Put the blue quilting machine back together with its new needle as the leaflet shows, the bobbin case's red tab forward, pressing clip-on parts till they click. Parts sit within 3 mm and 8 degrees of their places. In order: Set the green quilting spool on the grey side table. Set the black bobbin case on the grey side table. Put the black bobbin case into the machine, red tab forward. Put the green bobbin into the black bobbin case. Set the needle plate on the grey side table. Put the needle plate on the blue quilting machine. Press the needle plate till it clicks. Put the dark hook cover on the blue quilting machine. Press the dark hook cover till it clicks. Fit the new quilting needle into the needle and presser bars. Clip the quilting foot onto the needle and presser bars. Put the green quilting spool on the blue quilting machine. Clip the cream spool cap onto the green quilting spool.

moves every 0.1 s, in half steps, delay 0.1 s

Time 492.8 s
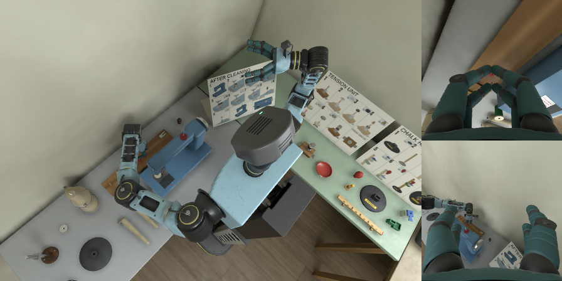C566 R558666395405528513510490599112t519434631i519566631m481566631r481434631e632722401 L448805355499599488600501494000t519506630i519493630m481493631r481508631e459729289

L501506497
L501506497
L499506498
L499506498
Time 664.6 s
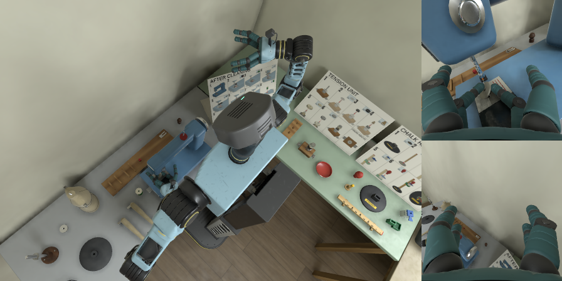C566 R546666405405528513510490599112t519434631i519566631m481566631r481434631e621722411 L479799330459526587590528534112t519566631i519426627m481479631r481505629e469738231

hold
hold
L502500499r500500499
Lm500499500r500501500
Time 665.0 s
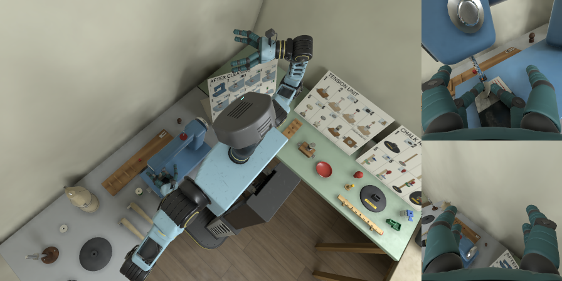C566 R546666405405528513510490599112t519434631i519566631m481566631r481434631e621722411 L479799330459526587590528534112t519566631i519426627m481479631r481504630e469738231

hold
Lr500501500
Lr500500499
Lm500501500
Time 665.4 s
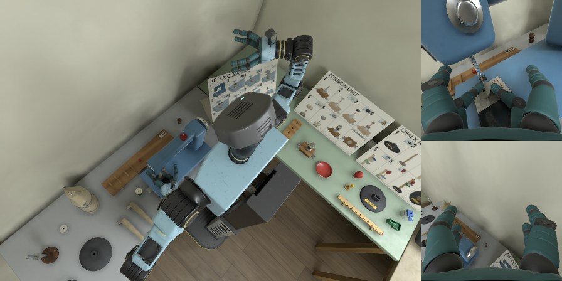C566 R546666405405528513510490599112t519434631i519566631m481566631r481434631e621722411 L479799330459526587590528534112t519566631i519426627m481478632r481506629e469738231

Lr500499500
Lr500499500
hold
hold
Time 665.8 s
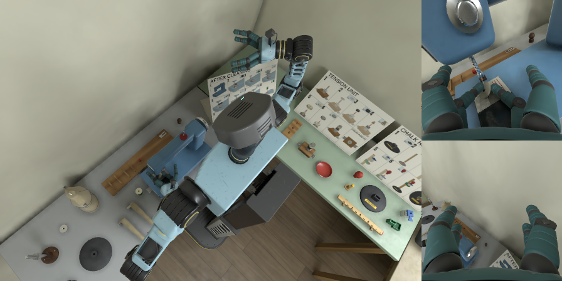C566 R546666405405528513510490599112t519434631i519566631m481566631r481434631e621722411 L479799330459526587590528534112t519566631i519426627m481478632r481505629e469738231

Lr500499500
Lr500498500
hold
L502498499r500498499
hold
